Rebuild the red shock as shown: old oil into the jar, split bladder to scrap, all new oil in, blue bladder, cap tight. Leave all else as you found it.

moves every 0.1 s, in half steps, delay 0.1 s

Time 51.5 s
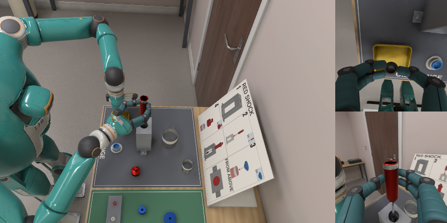C551 R489675397564500577577500436023t500480644i512520646m488520646e412711299 L462727423500600500509500400020t500520629i512483631m488482631e435666493

R528448491490492502500
R548464485484484504500
R558488481480480504500e549362441
R563510477476482503500e537386465
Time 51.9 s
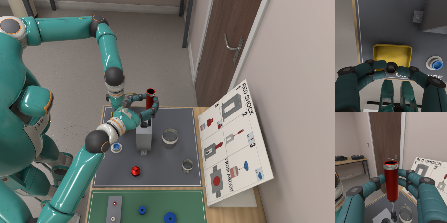C551 R496666395557508582582496443023t500480644i512520646m488520646e422695293 L462727423500600500509500400020t500520629i512483631m488482631e435666493

R565530475474482505500e528438501
R562550479472476505500e529480529
R556570483472472505500
R550578485470472505500
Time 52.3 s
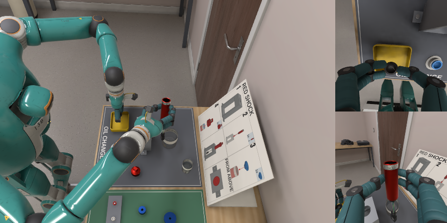C551 R511677390541530586591489460023t500480644i512520646m488520646e431680294 L461727423499600500509500400020t500520629i512483631m488482631e435666493

R540572487468476503500
R526570491464484501500
R514566492460492499500
R506560494460498499500
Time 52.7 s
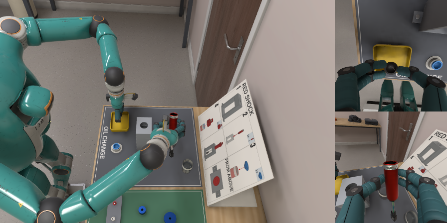C551 R517691388530549582595483476023t500480644i512520646m488520646e436678301 L462727423500600500509500400020t500520629i512483631m488482631e435666493

R502552496466500497500
R500536496474500497500
R498520498484502500500
R500508498492502500500
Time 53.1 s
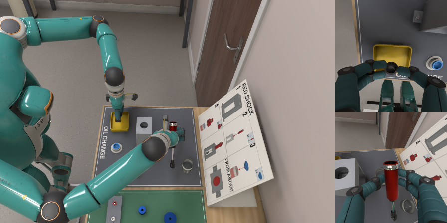C551 R518702387530566569595477481023t500480644i512520646m488520646e439674304 L462727423500600500509500400020t500520629i512483631m488482631e435666493

hold
hold
hold
hold
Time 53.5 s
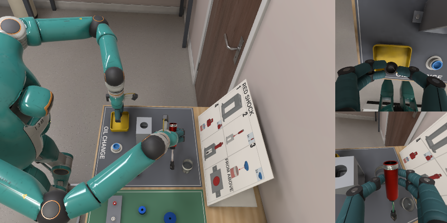C551 R518702386531567568595476481023t500480644i512520646m488520646e439673304 L462727423500600500509500400020t500520629i512483631m488482631e435666493

hold
R498498502t500523490i500478491m500479492
hold
hold
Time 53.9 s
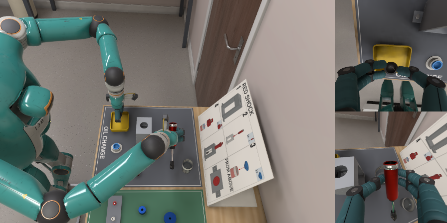C551 R517702387530567568595476481023t500480644i512520646m488520646e439673304 L462727423500600500509500400020t500520629i512483631m488482631e435666493

R500500500
hold
R502510500490496500500
R502522500476494499500
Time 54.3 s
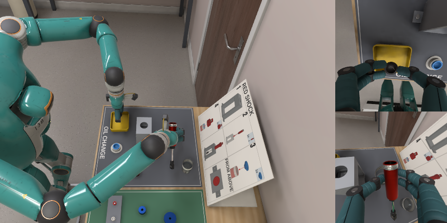C551 R517703387530567567595476481023t500480645i512520646m488520646e439673304 L462727423500600500509500400020t500520629i512483631m488482631e435666493

R502528502466492497500
R504528502464490495500
R504518502462490495500
R504504504462490495500
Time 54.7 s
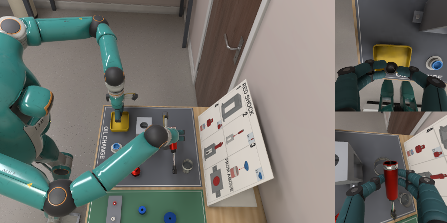C551 R518709386528581551595471494023t500480645i512520646m488520646e442669310 L462727423500600500509500400020t500520629i512483631m488482631e435666493

R504494506464492495500
R502496506466492495500
R502496504468492493500
R502496504472492493500
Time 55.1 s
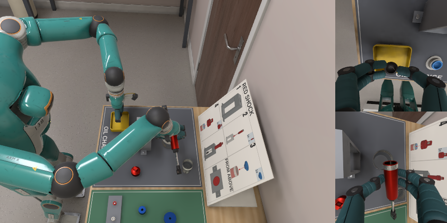C551 R519709387529591530594467508023t500480645i512520646m488520646e446661319 L462727423500600500509500400020t500520629i512483631m488482631e435666493

R502496506472494493500
R502496508472494493500
R500496508472494493500
R500496508472492493500
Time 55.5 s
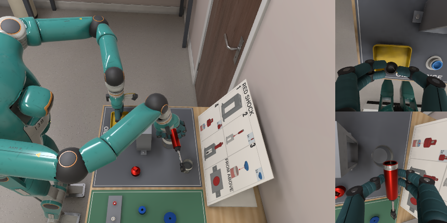C551 R519708388532594513592466520023t500480645i512520646m488520646e448656327 L462727423500600500509500400020t500520629i512483631m488482631e435666493

R500496508474492493500
R500494510474494493500
R498496512472494491500
R498496512470492489500
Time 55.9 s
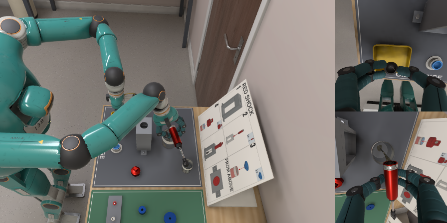C551 R520707389537593496589466531023t500480645i512520646m488520646e448653335 L462727423500600500509500400020t500520629i512483631m488482631e435666493

R498494512468492489500
R498494512468492489500
R498496514470492489500
R498498512472492489500
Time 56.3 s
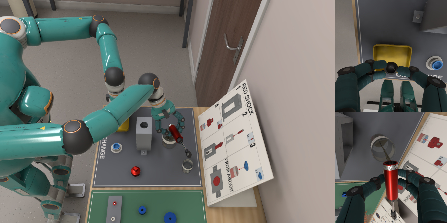C551 R519706392545586477584468544023t500480645i512520646m488520646e448650345 L462727423500600500509500400020t500520629i512483631m488482631e435666493

R498498512476492489500
R496500510478494492500
R498498506486496494500
hold
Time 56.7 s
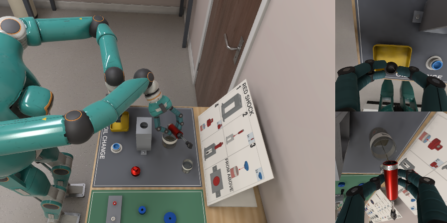C551 R519706394553578465579471554023t500480645i512520646m488520646e447650353 L462727423500600500509500400020t500520629i512483631m488482631e435666493

hold
hold
hold
hold
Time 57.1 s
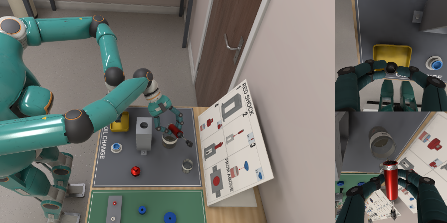C551 R519706394553577465579471554023t500480645i512520646m488520646e447650353 L462727423500600500509500400020t500520629i512483631m488482631e435666493

hold
R498500500
hold
R500500500
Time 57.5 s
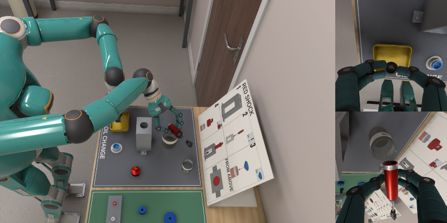C551 R519706394553578465579471554023t500480645i512520646m488520646e447650353 L462727423500600500509500400020t500520629i512483631m488482631e435666493

hold
hold
hold
hold
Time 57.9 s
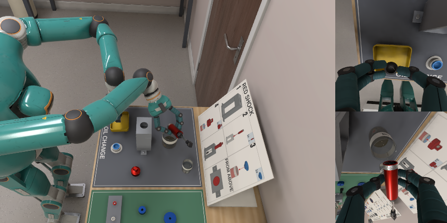C551 R519706394553578465579471554023t500480645i512520646m488520646e447650353 L462727423500600500509500400020t500520629i512483631m488482631e435666493

hold
hold
hold
hold
